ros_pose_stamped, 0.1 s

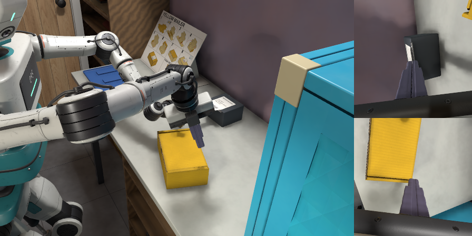R 604 -112 167, 31 14 -94, 95 -1 31, 0. L 728 211 84, 90 36 -24, -22 -9 -97, 0. Base. Camera 372 -853 780, 17 81 -56, 98 -19 2
right_pose: {position: {x: 0.6037, y: -0.1116, z: 0.1671}, orientation: {x: 0.691, y: 0.702, z: 0.159, w: 0.062}}
right_gripper: {position: 0.0000}
left_pose: {position: {x: 0.7280, y: 0.2109, z: 0.0841}, orientation: {x: -0.653, y: 0.440, z: -0.345, w: 0.511}}
left_gripper: {position: 0.0000}
base: {forward: 0.0000, left: 0.0000, turn_left: 0.000}

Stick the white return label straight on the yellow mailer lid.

right_pose: {position: {x: 0.6037, y: -0.1111, z: 0.1668}, orientation: {x: 0.691, y: 0.702, z: 0.158, w: 0.062}}
left_pose: {position: {x: 0.7235, y: 0.2088, z: 0.0833}, orientation: {x: -0.657, y: 0.444, z: -0.341, w: 0.505}}
